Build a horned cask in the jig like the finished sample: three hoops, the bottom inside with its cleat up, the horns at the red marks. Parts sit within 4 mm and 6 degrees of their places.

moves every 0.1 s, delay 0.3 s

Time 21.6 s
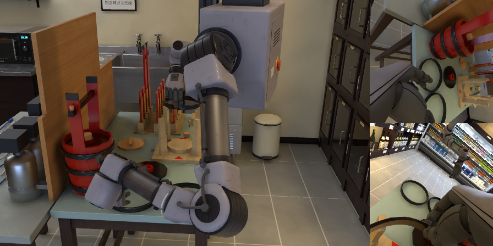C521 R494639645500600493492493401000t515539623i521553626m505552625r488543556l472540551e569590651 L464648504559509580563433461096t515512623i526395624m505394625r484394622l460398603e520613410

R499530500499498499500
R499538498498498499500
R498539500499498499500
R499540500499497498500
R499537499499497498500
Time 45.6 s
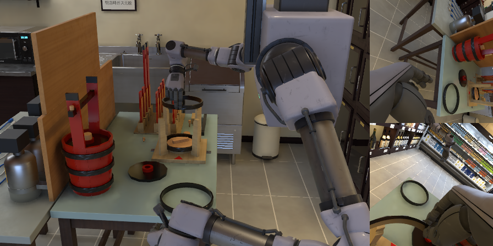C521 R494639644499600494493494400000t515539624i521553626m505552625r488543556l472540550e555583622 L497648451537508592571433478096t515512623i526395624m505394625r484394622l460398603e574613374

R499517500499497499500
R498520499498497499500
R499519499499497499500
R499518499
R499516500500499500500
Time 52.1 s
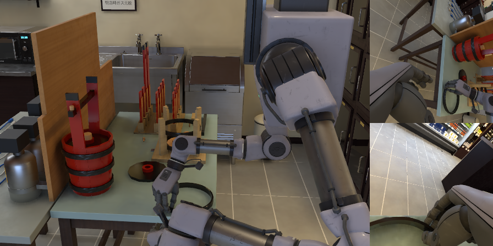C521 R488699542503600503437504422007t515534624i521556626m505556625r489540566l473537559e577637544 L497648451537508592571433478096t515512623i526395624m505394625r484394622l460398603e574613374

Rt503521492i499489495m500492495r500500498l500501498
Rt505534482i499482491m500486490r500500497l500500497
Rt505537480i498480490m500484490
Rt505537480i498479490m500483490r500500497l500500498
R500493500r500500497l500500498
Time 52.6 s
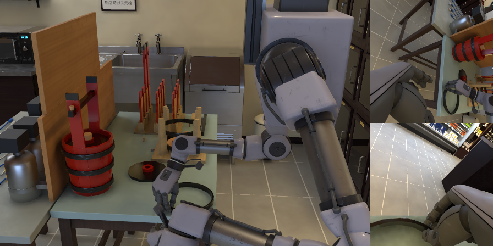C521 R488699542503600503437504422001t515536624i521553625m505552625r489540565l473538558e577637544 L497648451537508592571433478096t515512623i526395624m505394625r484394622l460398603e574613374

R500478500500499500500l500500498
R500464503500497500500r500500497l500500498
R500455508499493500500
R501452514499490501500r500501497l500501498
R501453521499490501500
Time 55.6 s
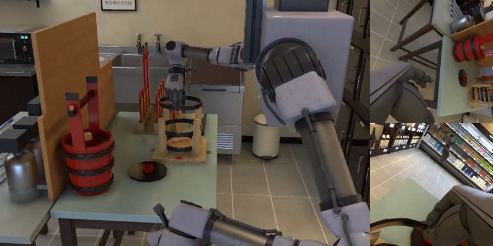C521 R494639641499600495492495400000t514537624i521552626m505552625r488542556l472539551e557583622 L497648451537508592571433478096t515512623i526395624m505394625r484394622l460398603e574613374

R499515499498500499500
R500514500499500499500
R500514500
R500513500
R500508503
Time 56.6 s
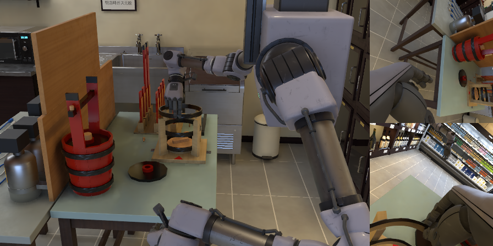C521 R494649642501600493493493401000t514537624i521552626m505552625r488542556l472539551e551590618 L497648451537508592571433478096t515512623i526395624m505394625r484394622l460398603e574613374

R500506498
hold
R499501500
Rt507537480m500484491r500501500l500501500
hold
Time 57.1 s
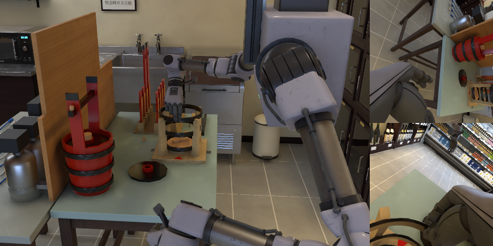C521 R494653642502600501493501400000t514537624i521552626m505552625r488542556l472539551e554592618 L497648451537508592571433478096t515512623i526395624m505394625r484394622l460398603e574613374

hold
R500499500t503520492i499488495m500492496
Rt499500500i500499500m500500499r500499500l500499500
R500499500i500501500m500501500
R500498500t500499500
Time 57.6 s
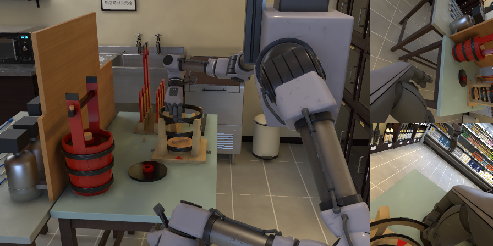C521 R494653642502600501493501400000t515537624i521552626m505552625r488543556l472540551e554592618 L497648451537508592571433478096t515512623i526395624m505394625r484394622l460398603e574613374

Ri500501500m500501500
R500497500t500500499
R500488500t500496499i500505499m500505499
R499477500500501500500t500492500i501512500m500509500r500499505l500499504
R494473501501509499500t500489500i501514499m500512500r500499506l500499505
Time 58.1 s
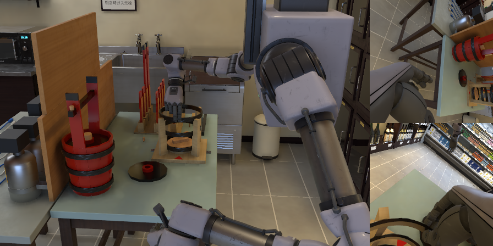C521 R494652642502600501493501400005t515534624i521554626m505554625r488542556l472539551e554591618 L497648451537508592571433478096t515512623i526395624m505394625r484394622l460398603e574613374

R489474501502517498500t500490501i501512500m500512501r500500507l500500506
R483473501503522498500t500495501r500499505l500499505
R479473501503524498500r500499504
R476473502503526498500
R476474502503526498500t501501500m500501500l500500501
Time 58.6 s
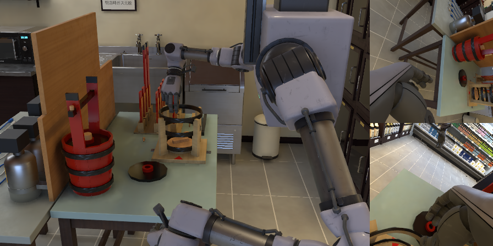C521 R490640642504600504476505403030t515523624i522569625m505568625r489541562l473538557e558583622 L497648451537508592571433478096t515512623i526395624m505394625r484394622l460398603e574613374

R476475503503525497500r500500501
R475475503502525496500
R473475502502525496500
R475478503502524497500
R479484502502520497500
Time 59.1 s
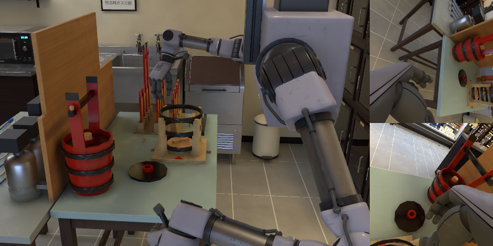C521 R478625643513599506434513426032t515523625i523570625m505570625r489540566l473537559e558576625 L497648451537508592571433478096t515512623i526395624m505394625r484394622l460398603e574613374

R483489502501515497500
R490494501500509499500
hold
hold
hold
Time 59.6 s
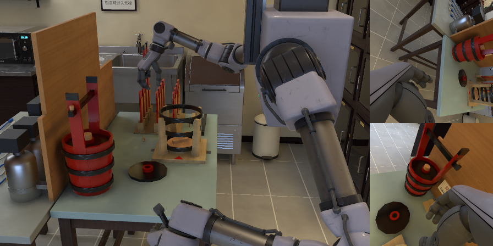C521 R466615644520598502412518456032t515523625i523570625m505571625r489540566l473537560e547583621 L497648451537508592571433478096t515512623i526395624m505394625r484394622l460398603e574614374

hold
R500497500e499498499 L500497500e500497500
R500491500e498492499 L500491500e500491500
R499484500e499485499 L500484500e500484500
R500479500e499481500 L500479500e500479499
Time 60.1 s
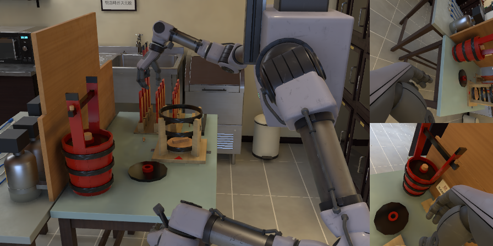C521 R466615644520598502412519457032t515523625i523570625m505571625r489540566l473537560e547583621 L497648451537508592571433478096t515512623i526395624m505394625r484394622l460398603e574613374

R500474500e499478500 L500474500e499475495
R500476500e499479500 L500476500e499477497
R500481500e500481500 L500480500e500480500
R501482500e500481500 L500481500e500481501
R500479500e500480500 L500480500e500480500
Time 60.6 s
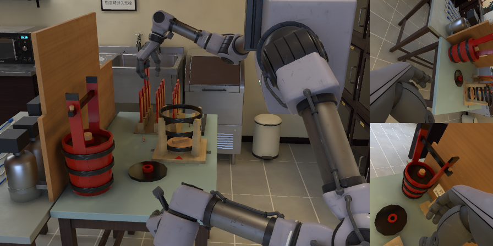C521 R466604644520598502412519457032t515523625i523570625m505571625r489540566l473537560e546575621 L497636451537509592571433478096t515512623i526395624m505394625r484394622l460398603e574604373

R500481500e499481500 L500482500e500481501
R500482500e499482499 L500482500e500481501
R500481500e500481500 L500480500e500480500
R500481500e500481500 L500481500e500481501
R500480500e500480500 L500481500e500480501
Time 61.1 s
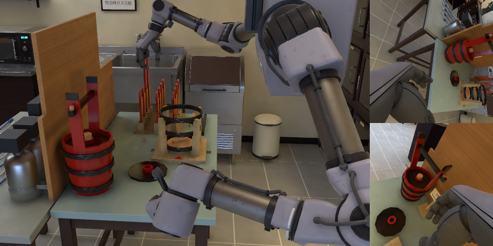C521 R466594644520598502412519457032t515523625i523570625m505571625r489540566l473537560e546564621 L497626451537508592571433478096t515512623i526395624m505394625r484394622l460398603e574593373

R500481500e500481500 L500481500e500480501
R500480500e500480500 L500479500e500479499
R500482500e500481500 L500482500e501481501
R500486500e500483499 L500487500e502485506
R500494500e500491499 L500494500e502492505
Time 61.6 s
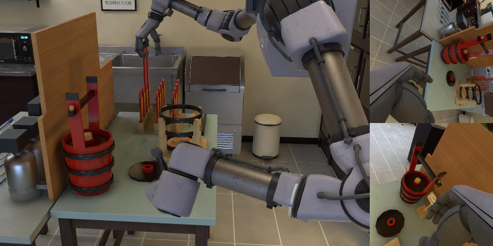C521 R466583644520598502412519457032t515523625i523570625m505571625r489540566l473537560e546553621 L497615451537508592571433478096t515512623i526395624m505394625r484394622l460398603e574582373

hold
hold
hold
hold
hold
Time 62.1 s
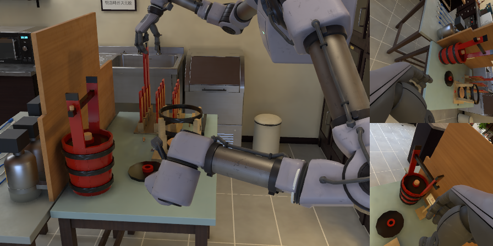C521 R466578644520598502412519457032t515523625i523570625m505571625r489540566l473537560e546546620 L497610451537508592571433478096t515512623i526395624m505394625r484394622l460398603e574576374

B499499501
B497496502
B495494505
B492491508
B489488510
B486485512
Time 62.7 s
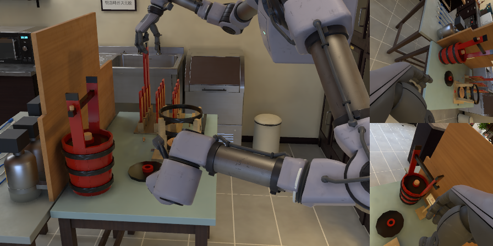C521 R466578644520598502412519456032t515523625i523570625m505571625r489540566l473537560e546546621 L498610452537509593571433478096t515512623i526395624m505394625r484394622l460398603e575576375

B483483514
B481480517
B479478519
B477475521
B474472523
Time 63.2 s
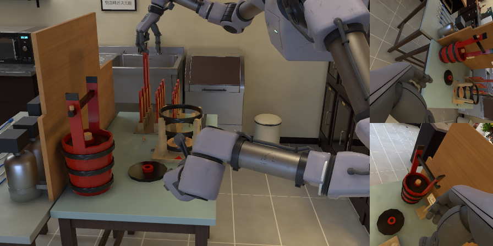C521 R467578647520598503414519452032t515523625i523570625m505571625r489540566l473537560e548546626 L507610456533509594572433481096t515512623i526395624m505394625r484394622l460398603e587576382

B472469525
B470467527
B468465530
B466463532
B464460533
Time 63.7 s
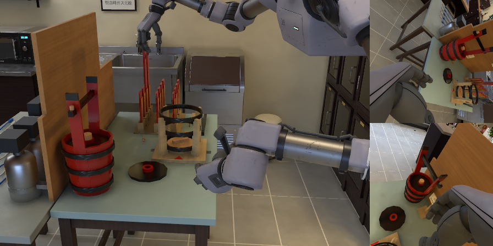C521 R468578651519598504419519445032t515523625i523570625m505571625r489540566l473537560e550546638 L525610465524509597573433488096t515512623i526395624m505394625r484394622l460398603e610576397

B461458534
B460456536
B459455537
B458453539
B457452540
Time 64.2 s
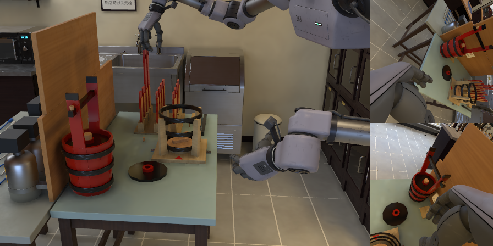C521 R469578658519598507426519435032t515523625i523570625m505571625r489540566l473537560e552546654 L549610480512508599574433497096t515512623i526395624m505394625r484394622l460398603e641576423

R500500499500500500500 B455450541
B453448543
B453447544
B453447544
B451445545
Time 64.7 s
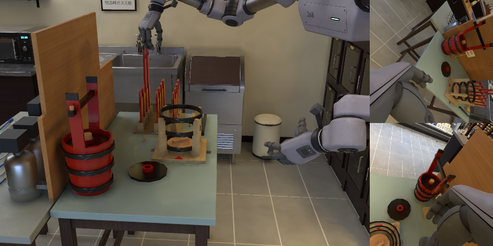C521 R469578666518598510437519425032t515523625i523570625m505571625r489540566l473537560e552546675 L575610502496509600574433508096t515512623i526395624m505394625r484394622l460398603e674576459

B451445545
B450444545
B450444545
B451445545
B451444546
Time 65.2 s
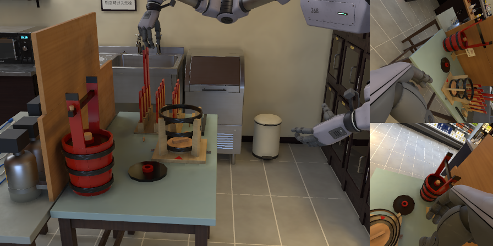C521 R468578675516598513451519415032t515523625i523570625m505571625r489540566l473537560e548546698 L600610532479509597571433521096t515512623i526395624m505394625r484394622l460398603e705576506

B450444547
B450444546
B452446544
R499499500 B452446544
B452446544
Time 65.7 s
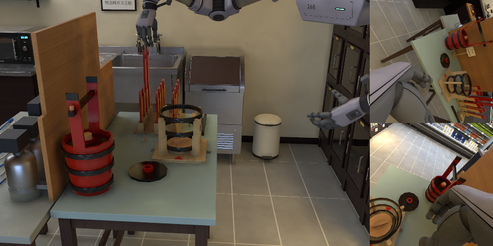C521 R464578685513598516467519408032t515523625i523570625m505571625r489540566l473537560e539546721 L620610567462509592566433533096t515512623i526395624m505394625r484394622l460398603e728576560

B453447544
B453448543
B455450541
B456451540
B458453539
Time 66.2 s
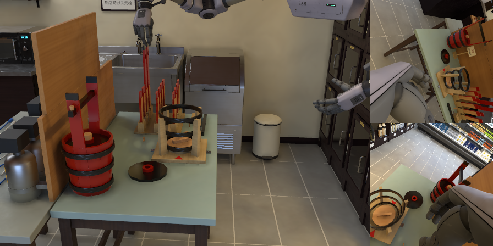C521 R460578693511598518483519403032t515523625i523570625m505571625r489540566l473537560e527546741 L633610603447509585560433544096t515512623i526395624m505394625r484394622l460398603e741576615

B458454538
B459455537
B462458535
B464460533
B466462531
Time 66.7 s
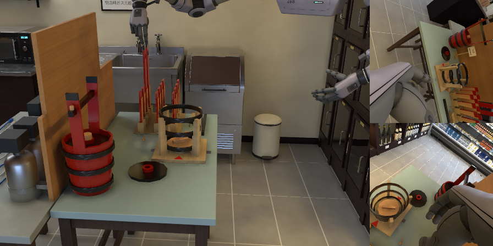C521 R455578699508598519498519402032t515523625i523570625m505571625r489540566l473537560e514546758 L640610637435509576552433552096t515512623i526395624m505394625r484394622l460398603e744576666

B467464530
B469466529
B471470526
B473472524
B476474521
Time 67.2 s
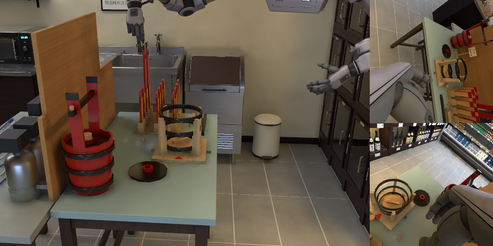C521 R449578704505598520510519402032t515523625i523570625m505571625r489540566l473537560e500546770 L641610665426508567546433559096t515512623i526395624m505394625r484394622l460398603e741576708

B479476519
B480479518
B482481516
B485484513
B488487511
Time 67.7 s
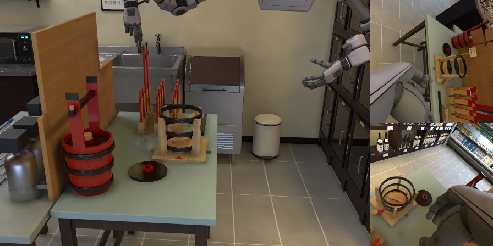C521 R446578706504598520518519404032t515523625i523570625m505571625r489540566l473537560e491546777 L640610684421509561540433562096t515512623i526395624m505394625r484394622l460398603e735576736

B491491508
B494494506
B496496504
hold
hold
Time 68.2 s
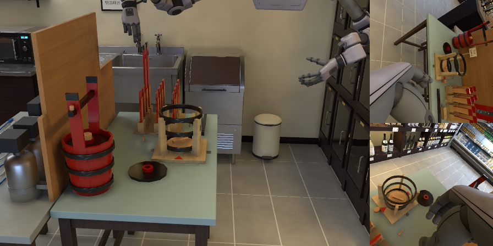C521 R444578708503598520522519404032t515523625i523570625m505571625r489540566l473537560e485546780 L639610694418508557538433564096t515512623i526395624m505394625r484394622l460398603e731576752

hold
hold
R500502500500501500500
R503514500503508500500
R507527501506516501500
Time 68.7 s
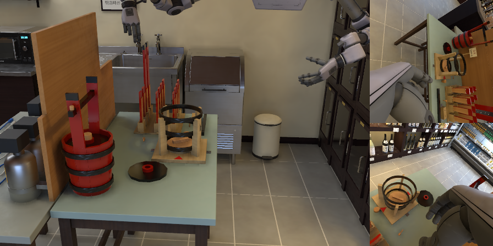C521 R444578708503598520523519404032t515523625i523570625m505571625r489540566l473537560e484546781 L639610695418508557537433564096t515512623i526395624m505394625r484394622l460398603e731576754

R511539503507521502500
R512545507507524502500
R514548512507526502500
R516546515507525503500
R518545519507525503500
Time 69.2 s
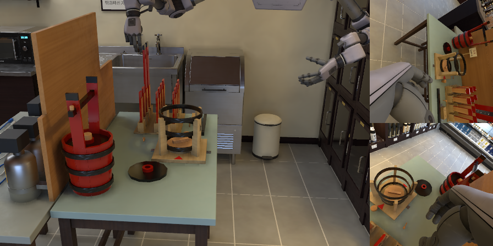C521 R447591709507596527497528404032t515523625i523570625m505571625r489540566l473537560e486551785 L639610695418508557537433564096t515512623i526395624m505394625r484394622l460398603e731576754

R518543523506526503500
R517540526505526504500
R518538530505527506500
R518534533504526507500
R517530534504525507500
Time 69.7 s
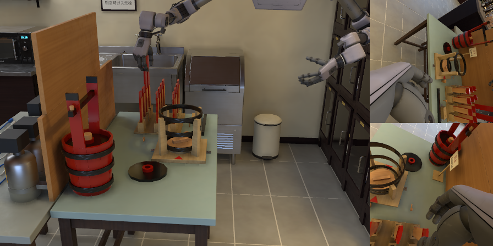C521 R457616720517593533452538421032t515523625i523570625m505571625r489540566l473537560e492559797 L639610695418508557537433564096t515512623i526395624m505394625r484394622l460398603e731576754

R515526537503526509500
R513521537503526510500
R509517539503525511500
R508514539502524513500
R505510540501523515500
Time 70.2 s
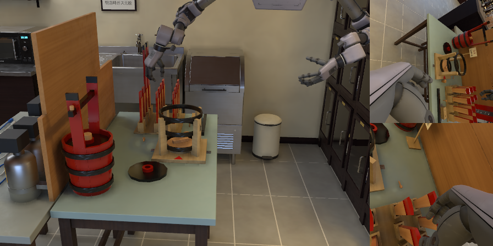C521 R465633739519593530415531457032t515523625i523570625m505571625r489540566l473537560e501564811 L639610695418509557537433564096t515512623i526395624m505394625r484394622l460398603e731576754

R502508539501522515500
R500507533502518513500
R499508523502513510500
R499506513501507506500
hold
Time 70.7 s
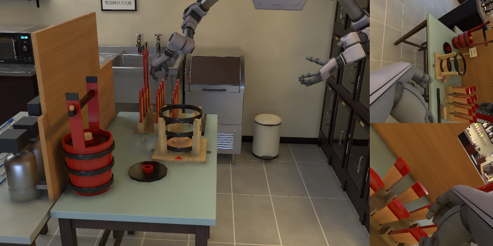C521 R467639760507596526400508499032t515523625i523570625m505571625r489540566l473537560e510565823 L639610695418508557537433564096t515512623i526395624m505394625r484394622l460398603e731576754

hold
hold
hold
hold
R500509499t500504500i500496500m500496500
R500518499t500506500i500495500m500495500
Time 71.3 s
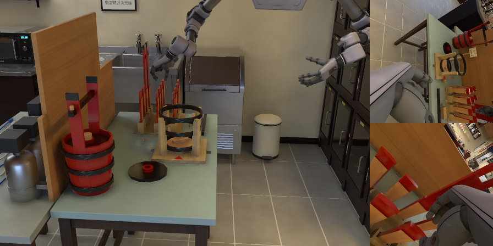C521 R467641764502596526400500508032t515523625i523570625m505571625r489540566l473537560e515569825 L639610695418508557537433564096t515512623i526395624m505394625r484394622l460398603e731576754

R501520499i500495500m500495500
R500517499t500505500i500495500m500495500
R500510499t500505500i500495500m500495500
Rt500505500i500495500m500495500
Rt500505500i499495500m500495500
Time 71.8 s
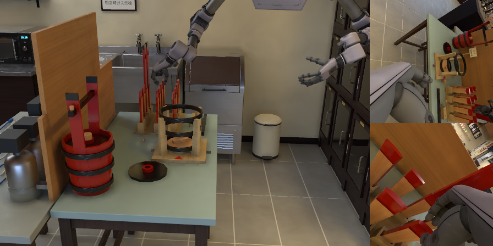C521 R467648764503596527400500508022t515529625i522565625m505566625r489540566l473537560e520575823 L639610695418508557537433564096t515512623i526395624m505394625r484394622l460398603e731576754

Rt500505500i499495500m500495500
Rt500505500i499494500m500495500
Rt500506500i499494500m500494500
Rt500507498i500497499m500497499
Rt502523490i499490495m500491494r500500498l500500498
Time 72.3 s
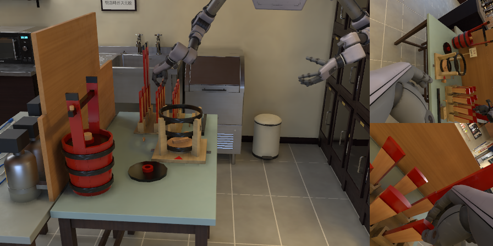C521 R467649764502596527400500508008t515535625i521558626m505558626r489540566l473537560e522577822 L639610695418508557537433564096t515512623i526395624m505394625r484394622l460398603e731576754

Rt505536481i499483491m500485490r500500497
Rt506539478i498480490m500482489l500500497
Ri498479490m500481489r500500497
Ri498478490r500500497l500500498
R500492500l500500498
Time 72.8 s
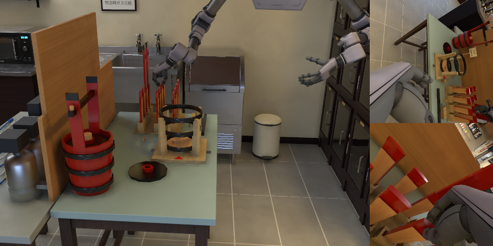C521 R467649764502596527400500508003t515538624i521557625m505556625r489540564l473538558e522577822 L639610695418508557537433564096t515512623i526395624m505394625r484394622l460398603e731576754

R500477500r500500497l500500498
R500463499499499500500
R502454495499498499500r500501497l500501498
R506455485499494498500
R511463471498488497500
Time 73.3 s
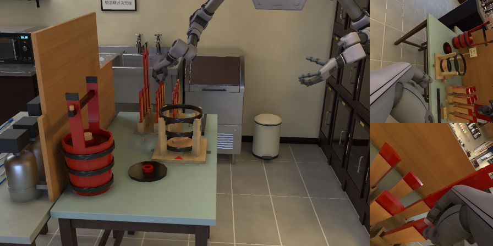C521 R467643764502597526400500508003t515539624i521557625m505556625r489540560l473538555e519574824 L639610695418508557537433564096t515512623i526395624m505394625r484394622l460398603e731576754

R514472461497483496500t505536480r500501498l500501498
R513475455496480497500
R508476454495480500500
R505476454494480502500
R501476455494480504500
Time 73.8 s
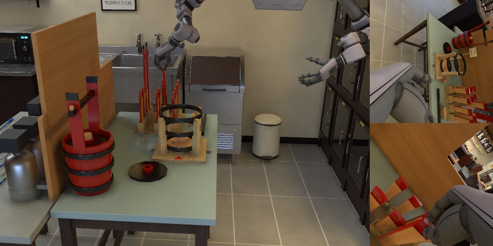C521 R472622750500597522401503486003t515539624i521557626m505556625r488542557l473539552e499551823 L639610695418508557537433564096t515512623i526395624m505394625r484394622l460398603e731576754

R499475455495480506500
R498475456496481507500
R497474457497482508500
R496473456499482510500
R497473455500482511500
